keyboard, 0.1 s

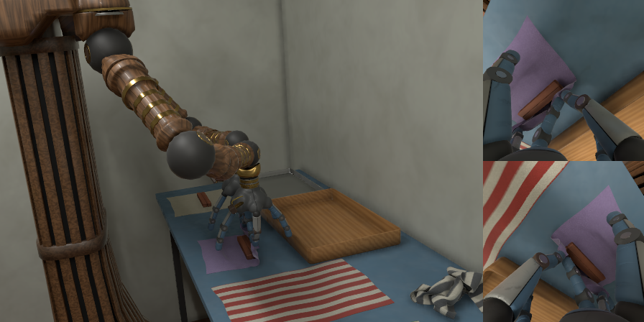R -13 654 1452, 0 100 0, -25 0 97, 0, tips 0 -9 181, 115 0 177, 0 9 181, -115 0 177. L -46 655 1616, 0 100 0, -25 0 97, 0, tips 0 7 182, 116 0 177, 0 -11 181, -116 0 177. Base. Camera 725, -2 26 97, 100 8 0

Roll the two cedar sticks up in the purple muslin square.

R> a5 f3 s1 L> a4 f2
